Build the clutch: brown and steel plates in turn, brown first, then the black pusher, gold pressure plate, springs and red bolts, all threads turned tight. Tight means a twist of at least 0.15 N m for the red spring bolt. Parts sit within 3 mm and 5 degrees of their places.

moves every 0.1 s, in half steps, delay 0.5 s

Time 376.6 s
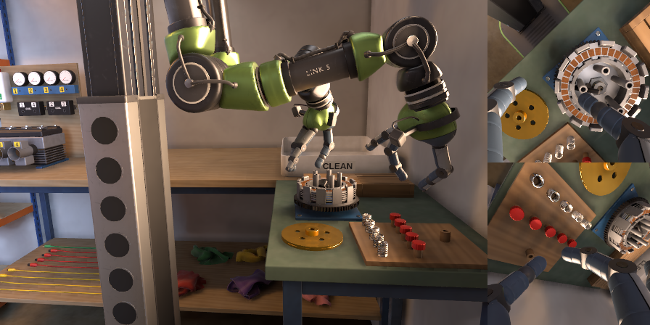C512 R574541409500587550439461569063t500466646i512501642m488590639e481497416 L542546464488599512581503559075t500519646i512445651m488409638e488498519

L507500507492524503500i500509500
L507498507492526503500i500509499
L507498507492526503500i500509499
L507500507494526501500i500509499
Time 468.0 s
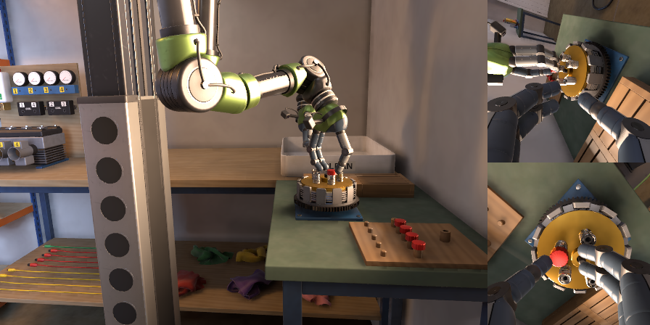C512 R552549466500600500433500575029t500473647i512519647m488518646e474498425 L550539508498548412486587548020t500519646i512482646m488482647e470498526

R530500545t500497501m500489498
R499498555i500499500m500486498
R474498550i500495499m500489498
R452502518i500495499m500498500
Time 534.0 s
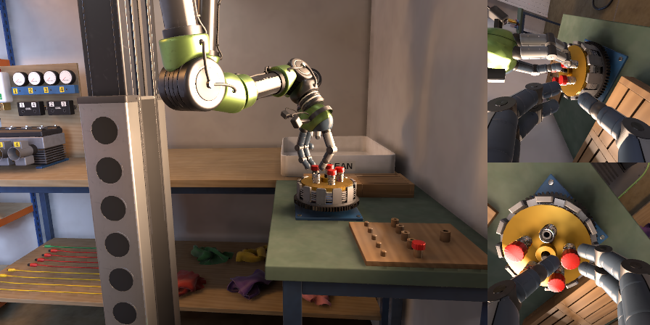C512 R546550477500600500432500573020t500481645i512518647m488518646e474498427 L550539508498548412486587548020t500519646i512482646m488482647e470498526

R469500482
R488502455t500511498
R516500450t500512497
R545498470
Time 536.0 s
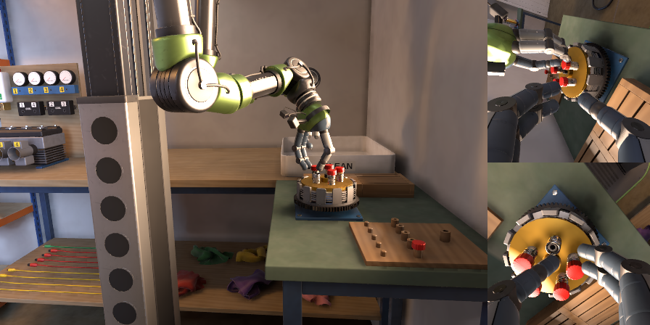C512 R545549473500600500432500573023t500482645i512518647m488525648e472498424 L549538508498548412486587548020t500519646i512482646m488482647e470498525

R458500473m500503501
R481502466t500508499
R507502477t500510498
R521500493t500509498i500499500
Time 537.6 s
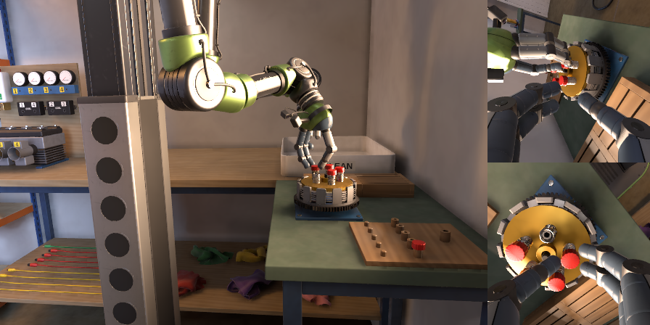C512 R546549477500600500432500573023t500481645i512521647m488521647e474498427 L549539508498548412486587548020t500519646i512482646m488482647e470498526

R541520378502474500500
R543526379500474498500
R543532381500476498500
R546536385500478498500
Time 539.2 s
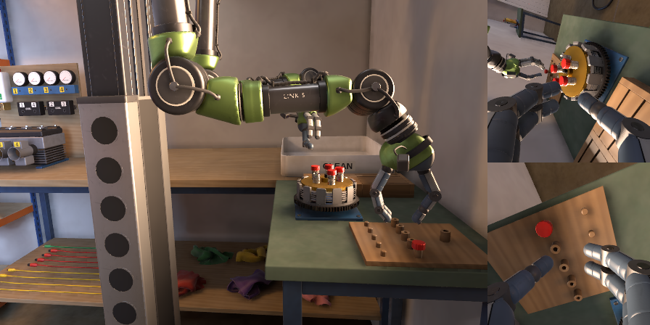C512 R574561406499600501408499538034t500474646i512525647m488525647e472498419 L549539508498548412486587548020t500519646i512482646m488482647e470498526

hold
R498512500t500505500i500495500m500496500
R498524500m500495500
R498530500t500506500i500495500m500495500
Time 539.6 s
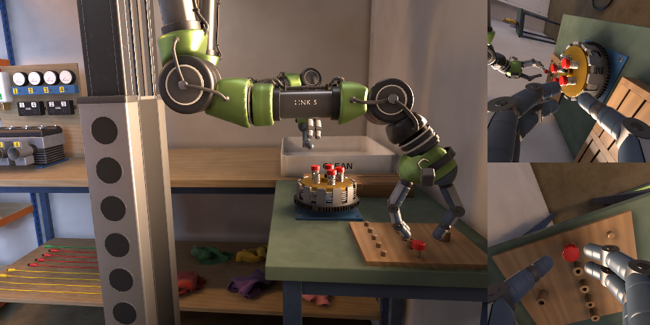C512 R577564398499600500406499535034t500474646i512525647m488525647e476498418 L550539508498548412486587548020t500519646i512482646m488482647e470498526

R498526500t500506500i500494500m500495500
Rt500506500i500495500m500495500
R498506500t500506500i500494500m500495500
Rt500506500i500494500m500495500
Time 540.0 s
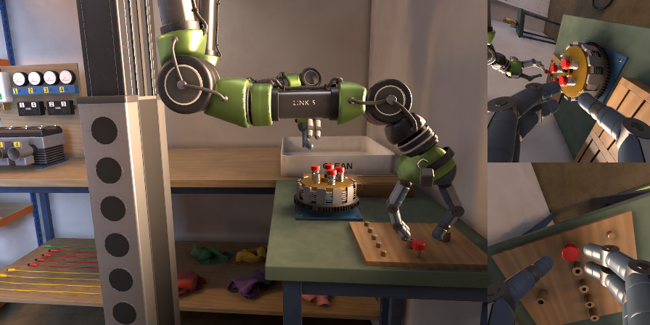C512 R577565398500600500406500535033t500475646i512524647m488524647e476498418 L549539508498548412486587548020t500519646i512482646m488482647e470498526

Rt500501500i500497500m500495500
Rt500504498i500497498m500497499
R498496500t500509496i500493497m500494497
R498476500t500514494i500491496m500492496
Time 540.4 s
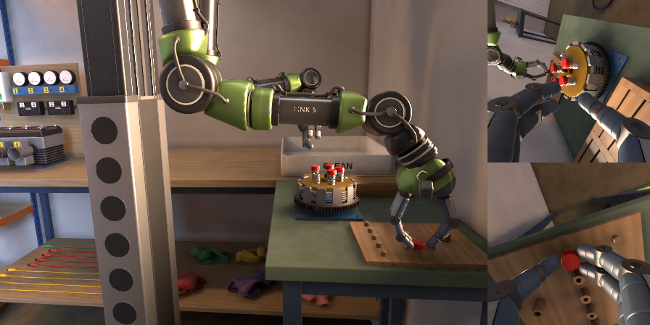C512 R577570398500600500406500535018t500482646i512517647m488518647e477498418 L549539508498548412486587548020t500519646i512482646m488482647e470498526

R495452505i500490496m500491496
R485442526498494500500
R471446554498486502500
R460450578498480502500m500491497
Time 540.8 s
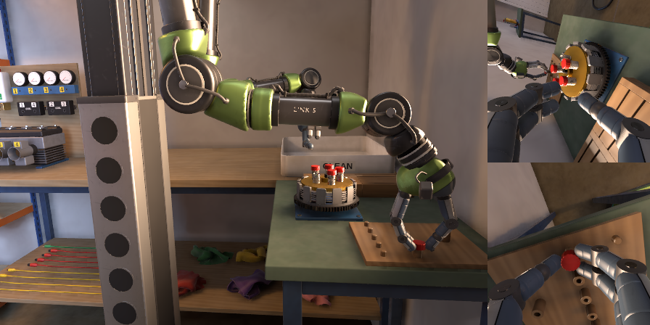C512 R577570398500600500406500535014t500484646i512515647m488515647e477498418 L549539508498548412486587548020t500519646i512482646m488482647e470498526

R452450593498476502500
R450448597498474502500
R448448599498472502500
R449450601501472504500
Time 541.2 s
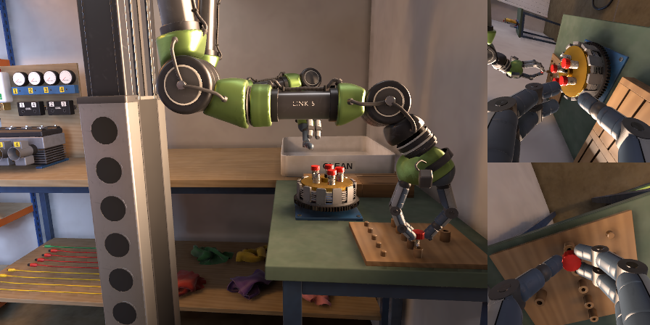C512 R576564400500600500406500534011t500486645i512515647m488515646e475498418 L550539508498548412486587548020t500519646i512482646m488482647e470498526

R449454601501470504500
R449456603501470504500
R449460605501468504500
R449466607502466504500
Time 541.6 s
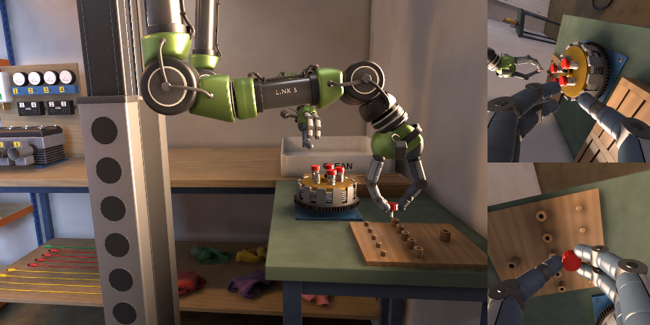C512 R570556412499600498403500523011t500486645i512515646m488515646e466498419 L549539508498548412486587548020t500519646i512482646m488482647e470498526

R450476609502464504500
R450490609502462504500
R452502609502462504500
R457518602504464503500
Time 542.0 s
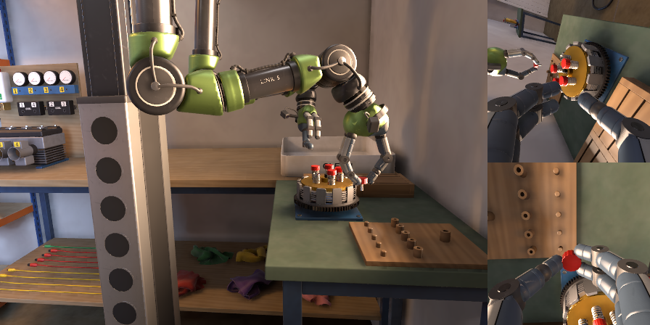C512 R560547432498600497400498504011t500486645i512515646m488515646e460498418 L549539508498548412486587548020t500519646i512482646m488482647e470498526

R465528589504468503500
R477524557504480503500
hold
hold
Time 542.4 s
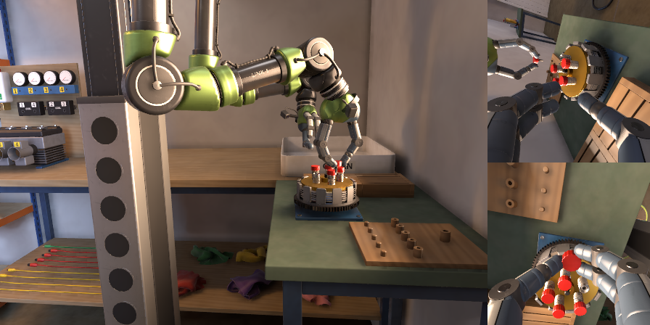C512 R552542451497600496402496483011t500486645i512515646m488515646e458498415 L549539508498548412486587548020t500519646i512482646m488482647e470498526

hold
R498500498
hold
hold
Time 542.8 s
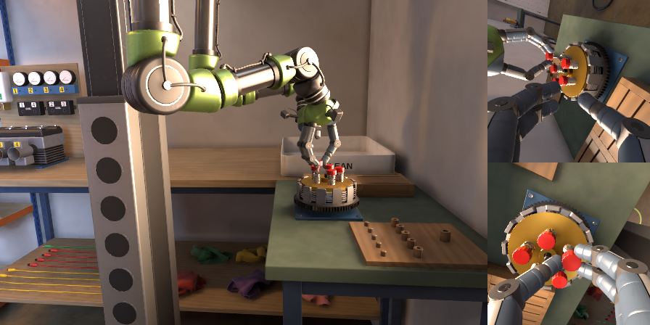C512 R545546467495600497407495464011t500486645i512515646m488515646e460498415 L549539508498548412486587548020t500519646i512482646m488482647e470498526

R498500500
R498504500
R498508500500500498500
R498512500
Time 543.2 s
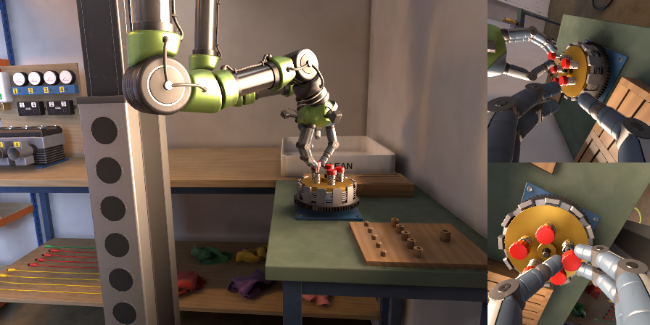C512 R545546468495600498407494463011t500486645i512515646m488515646e460498415 L549539508498548412486587548020t500519646i512482646m488482647e470498526

R498512500
R498512500
R498512500
R498514498
hold
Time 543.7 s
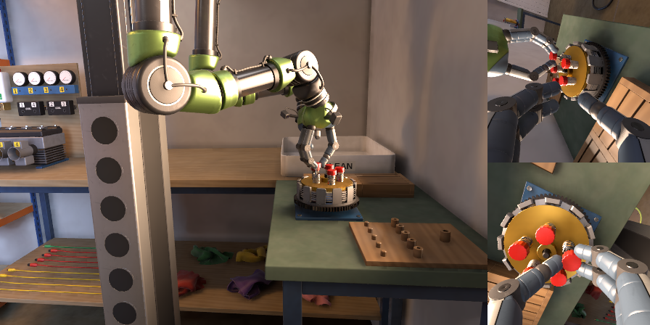C512 R545547468495600498407495463011t500486645i512515646m488515646e460498415 L549539508498548412486587548020t500519646i512482646m488482647e470498526

hold
R498498500
hold
hold
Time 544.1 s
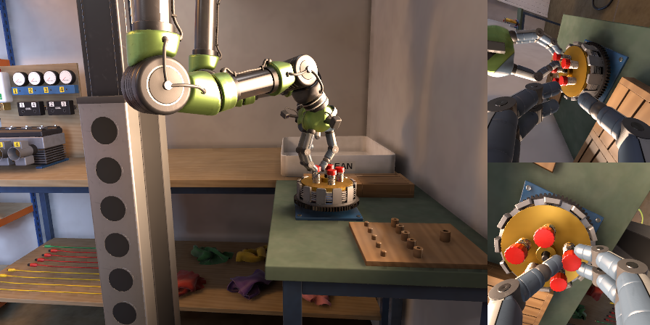C512 R545550468496600497407495463011t500486645i512515647m488515646e460498414 L549539508498548412486587548020t500519646i512482646m488482647e470498526

hold
Rt500511496i500489496m500490497
hold
R488500498502500498500t500507498i500493498m500494498
R467498494503500494500t500501500i500499500m500499500
R458498485505500491500t500499500i500501500m500502500
R476498469t500500499i500504500m500504500
R506502465m500504500
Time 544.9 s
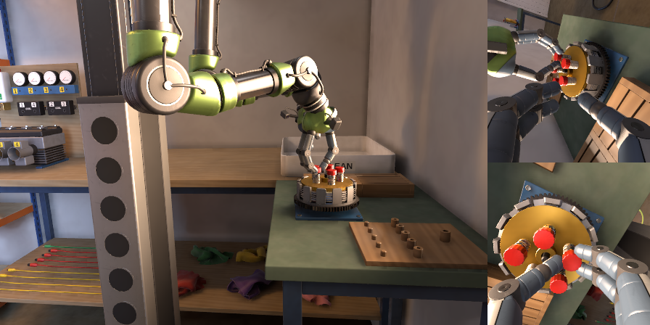C512 R545550468496600498407495463011t500486645i512515646m488515646e460498414 L549539508498548412486587548020t500519646i512482646m488482647e470498526

R536502479t500509497i500503500
R548502510500500500500t500510497
R539498539t500506498
R515498551t500499500
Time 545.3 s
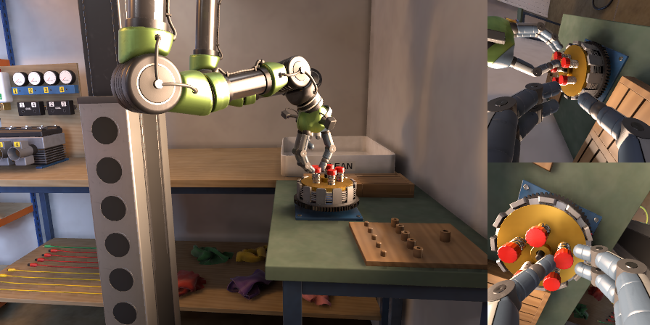C512 R543549467500600500407500463022t500475648i512514646m488514646e456497411 L550539508498548412486587548020t500519646i512482646m488482647e470498526

R480500545t500497501m500492498
R454500522t500497501m500488498
R445500495i500492499m500490498
R459498465t500498501i500492499m500498500
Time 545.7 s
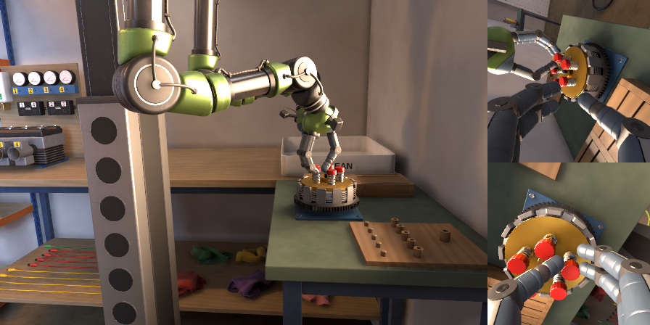C512 R547550465500600500407500463014t500488643i512518646m488521647e457498413 L549538508498548412486587548020t500519646i512482646m488482647e470498526

R489498449t500498500i500498499m500501500
R520502451t500503499
R547504470t500509498i500501500
R551502502t500512497m500501500
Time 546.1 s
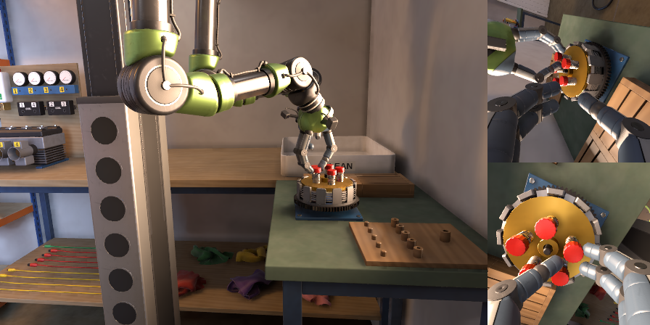C512 R544550471500600500407500463018t500484644i512522647m488518646e459498413 L550539508498548412486587548020t500519646i512482646m488482647e470498525

R537498536
R512496547
R480500545t500496502m500492499
R457500524t500496502m500488498
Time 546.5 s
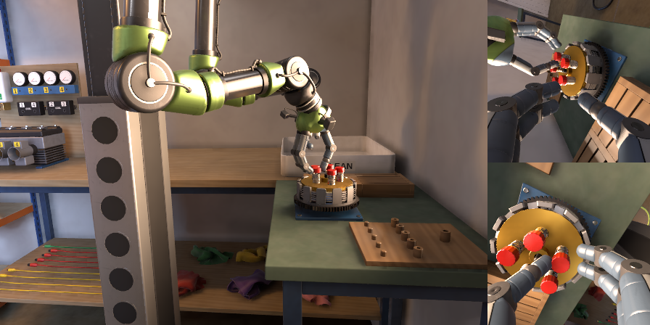C512 R543549466501600500407501462027t500473647i512517646m488517646e454497411 L549539509498548412486587547020t500519646i512482646m488482647e470498526

R447500495m500491498
R459498465i500493498m500498499
R489498449t500498500i500498499m500501500
R520500451
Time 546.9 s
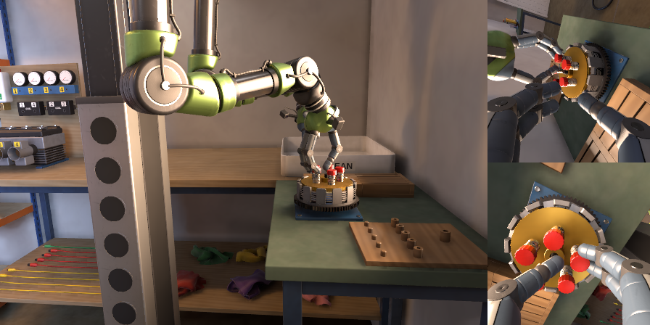C512 R548550468500600499407500463021t500486644i512521647m488526648e460498415 L549538508498548412486587548020t500519646i512482646m488482647e470498525

R547504470t500510497
R551502504t500512497
R537498538m500501500
R514496549t500498501
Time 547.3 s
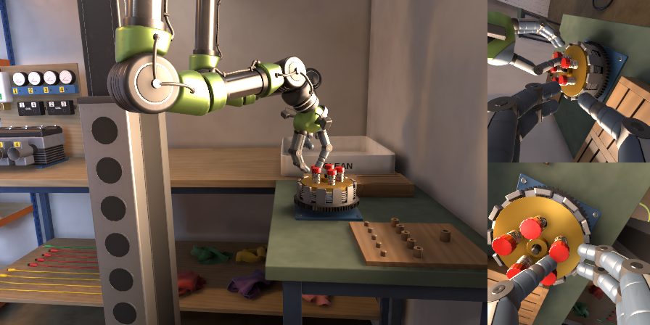C512 R541549469501600501407501463025t500475647i512518646m488516646e455497410 L550539509498548412486587548020t500519646i512482646m488482647e470498526

R480500545t500495502m500492499
R457500524t500496501m500489498
R445500495m500491498
R459498465i500493499m500498499
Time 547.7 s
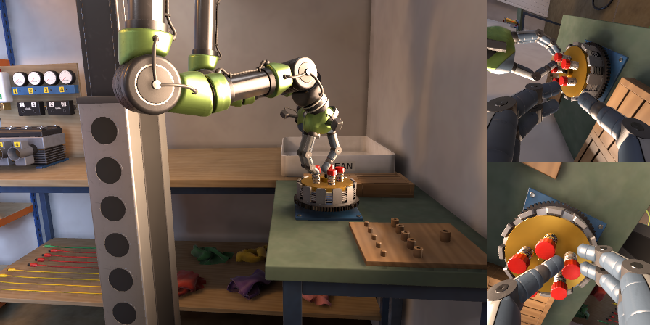C512 R546550465499600501407500463015t500486643i512518646m488519647e457498413 L549539508498548412486587548020t500519646i512482646m488482647e470498526

R489498449t500499500i500498500m500501500
R522500451
R547504470t500510498
R551502504t500511498
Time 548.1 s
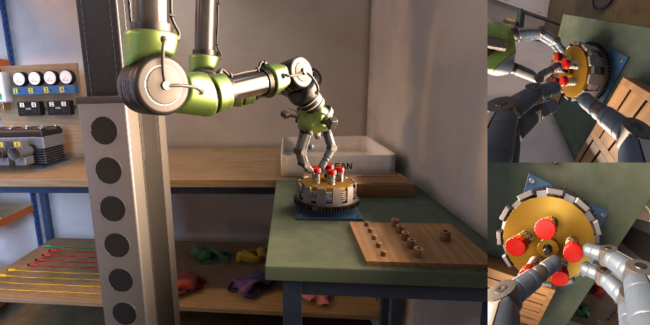C512 R544550471500600500407500463020t500483645i512521647m488518647e459498413 L550539508498548412486587548020t500519646i512482646m488482647e470498525

R537498538
R512498549
R480500545t500494502m500493499
R457500524t500496501m500489498
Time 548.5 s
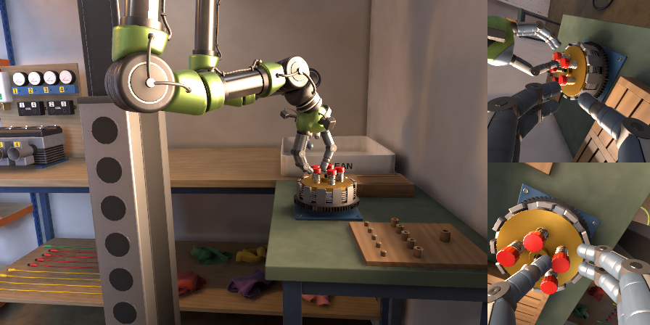C512 R543549465500600500407500463025t500475646i512518646m488518646e454497411 L549539509498548412486587547020t500519646i512482646m488482647e470498526

R447500495m500491498
R459498467i500493498m500498499
R489498449t500499500i500498499m500501500
R522500451
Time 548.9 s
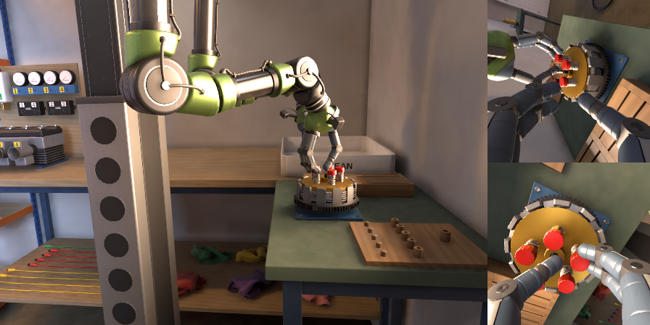C512 R548550468500600499407500463022t500484645i512521647m488526648e460498415 L549538508498548412486587548020t500519646i512482646m488482647e470498526

R547502470t500510498i500501501
R544502498t500511497
R515500520
R491498521
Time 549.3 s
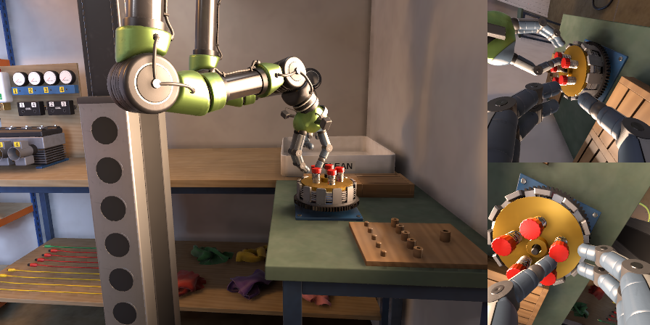C512 R541549469501600501407501463025t500475647i512518646m488516646e455497410 L550539509498548412486587548020t500519646i512482646m488482647e470498526

R482500516t500496502
Rt500496502
R494500503
hold
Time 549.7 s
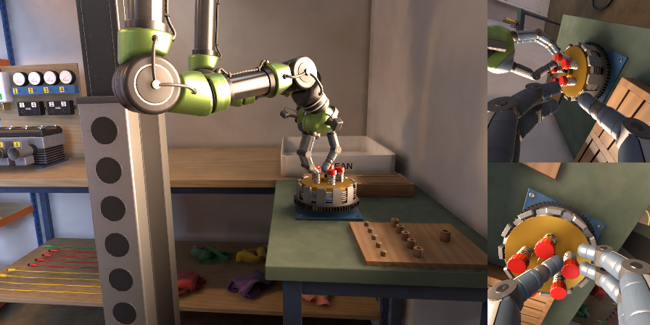C512 R547550465500600500407500463015t500487643i512519647m488520647e456498413 L549538508498548412486587548020t500519646i512482646m488482647e470498526

R498498500t500499500
R490498499
R471498496
R464500489
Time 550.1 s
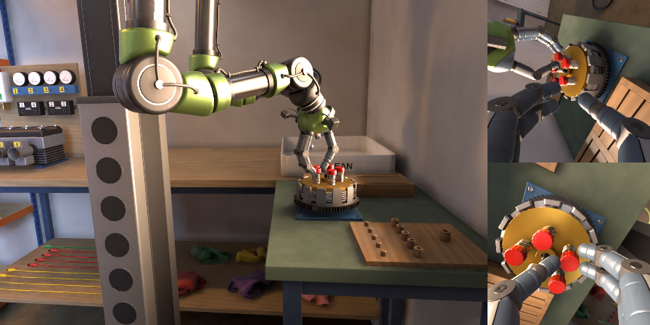C512 R545550467500600500407500463020t500482645i512519647m488519647e457498412 L550539508498548412486587548020t500519646i512482646m488482647e470498526

R484500474
R512502468t500507498
R540502481t500511498
R548500510t500511497
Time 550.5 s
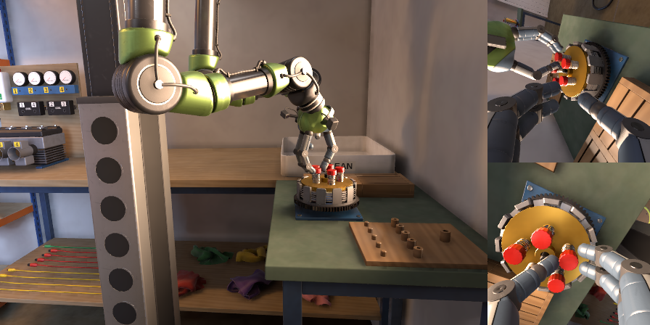C512 R544550467500600500407500463021t500480646i512519647m488519647e457498412 L549539508498548412486587548020t500519646i512482646m488482647e470498526

R537498540t500506499
R512500549t500498501
R479500543t500496502
R454500522t500495501i500498499m500489498
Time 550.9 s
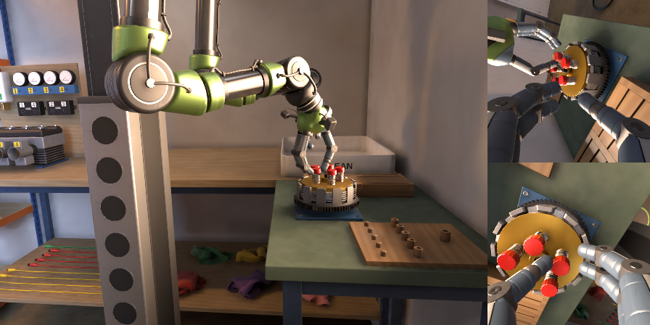C512 R543550464500600500407500463025t500476646i512519647m488519647e454497410 L550539508498548412486587548020t500519646i512482646m488482647e470498526

R445500495i500492498m500491498
R457500467i500492498m500498500
R489498449i500498499
R522500451m500502500
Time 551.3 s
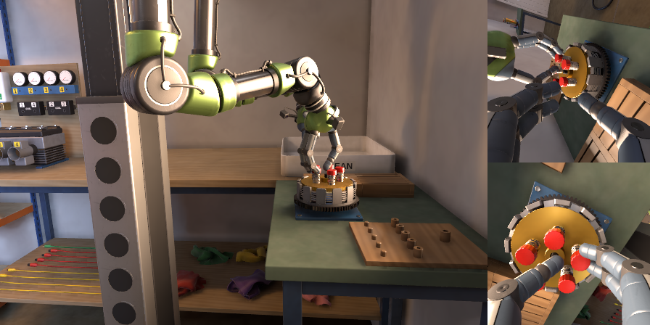C512 R548550469500600499407500463022t500485644i512523648m488526648e460498415 L549538508498548412486587548020t500519646i512482646m488482647e470498526

R549502470t500509498i500501500
R551502504t500511498m500501500
R537498538
R512498549t500497501
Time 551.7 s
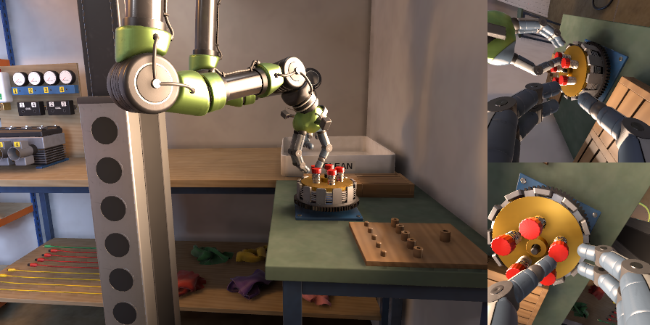C512 R541549469501600501407501463025t500475647i512518646m488517646e455497410 L550539509498548412486587548020t500519646i512482646m488482647e470498526

R480500545t500495502m500493499
R454500522t500496501m500489498
R447500495i500493499m500491498
R459498465i500493499m500498499
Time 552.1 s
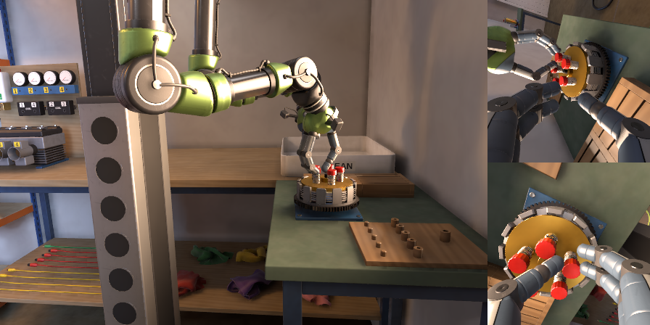C512 R547550465499600500407500463015t500488643i512518646m488522647e457498413 L549538508498548412486587548020t500519646i512482646m488482647e470498526

R489498449i500498500m500501500
R522500453
R547502472t500510498
R551502504t500511497
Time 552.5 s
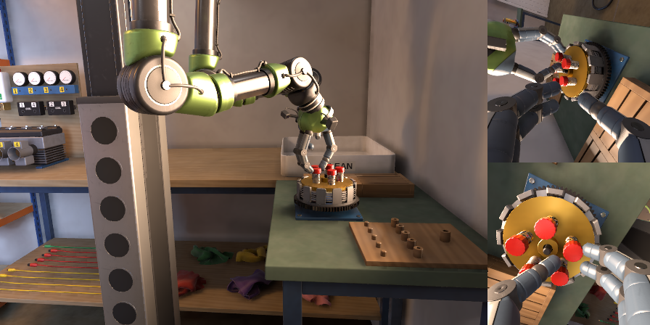C512 R544550471500600500407500463021t500482645i512521647m488519647e459498413 L550539508498548412486587548020t500519646i512482646m488482647e470498525

R537498538
R514498549
R480500545t500495502m500493498
R454498522t500496502m500489498
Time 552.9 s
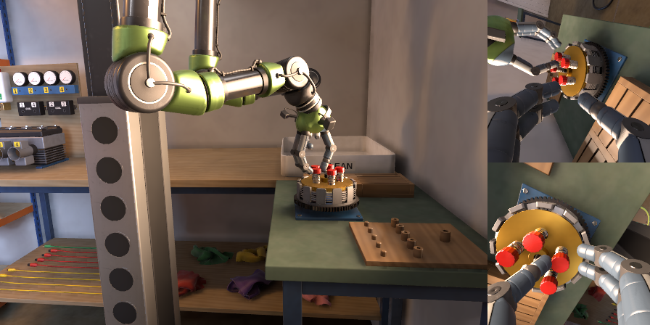C512 R543550465500600500407500463026t500475647i512518647m488518646e454497410 L549539509498548412486587548020t500519646i512482646m488482647e470498526

R445500495t500497501m500491498
R459498465i500493498m500498499
R489498449i500498499m500501500
R522500453
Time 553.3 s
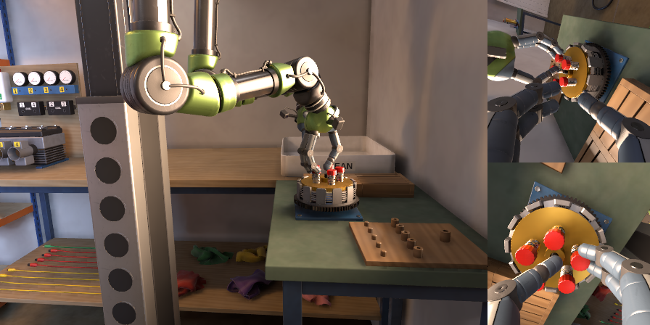C512 R548550469500600499407500463023t500484644i512522647m488527648e460498415 L549538508498548412486587548020t500519646i512482646m488482647e470498526

R547504472t500510498
R551502504t500511497
R537498538
R514498549t500498501
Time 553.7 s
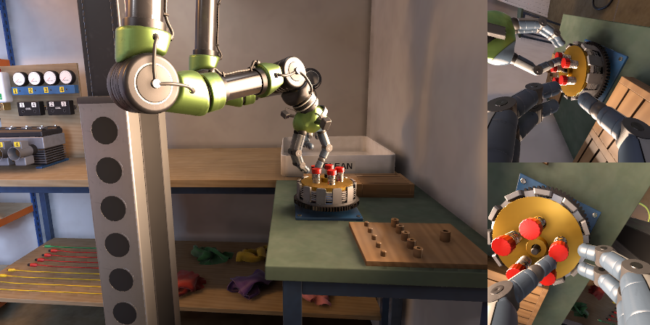C512 R541549469501600501407501463026t500474647i512518646m488517646e455497410 L550539509498548412486587548020t500519646i512482646m488482647e470498526

R480500545t500495502m500493498
R454498522t500496501m500489497
R445498495t500497501m500491498
R459498467i500493499m500498500
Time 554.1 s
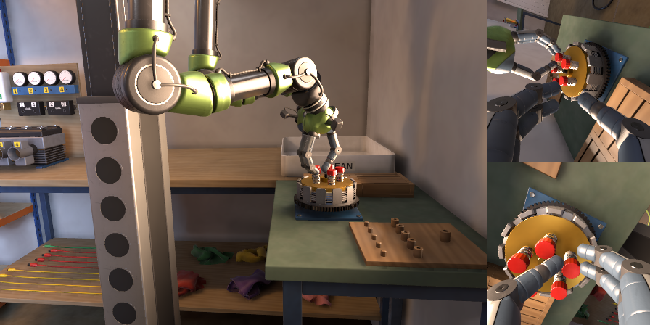C512 R547550465499600500407500463015t500487643i512518646m488522647e457498413 L549538508498548412486587548020t500519646i512482646m488482647e470498526

R492500451i500498500m500501501
R522502453
R547504470t500509498i500501500
R544502498t500510497
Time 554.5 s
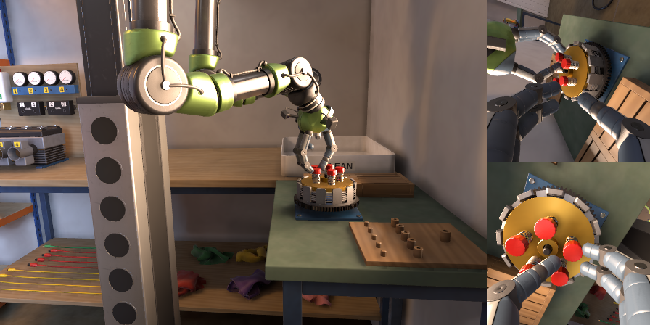C512 R545550470500600500407500463022t500482645i512523647m488520646e459498413 L550539507498548412486587548020t500519646i512482646m488482647e470498525

R514498518t500505499
R491498521
R482500516t500496502
Rt500497501m500497499
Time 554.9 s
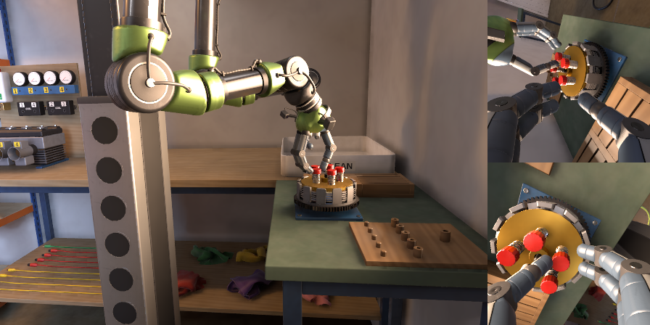C512 R543549465500600500407500463026t500475647i512518646m488518647e454497411 L549539509498548412486587548020t500519646i512482646m488482647e470498526

Rt500497500m500499499
Rt500498500
hold
R490498499
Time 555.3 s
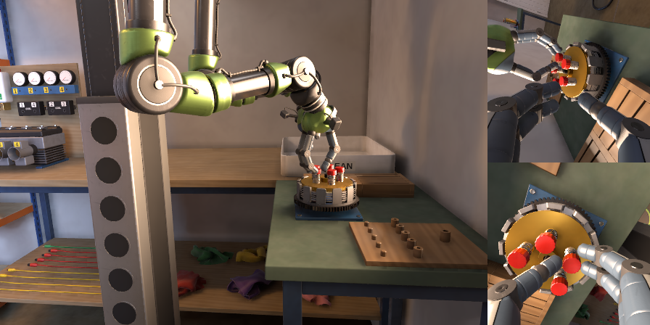C512 R546550466500600500407500463018t500484645i512518646m488521647e457498413 L549539508498548412486587548020t500519646i512482646m488482647e470498526

R471498496
R464500489
R484500474t500502500m500500501
R512502468t500507498
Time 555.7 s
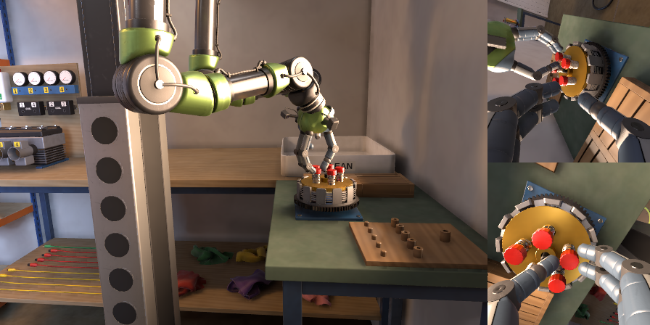C512 R545550467500600500407500463021t500480645i512518646m488518646e457498412 L549539508498548412486587548020t500519646i512482646m488482647e470498526

R540504481t500511498
R548502510t500511498
R537500540
R514498549t500498501
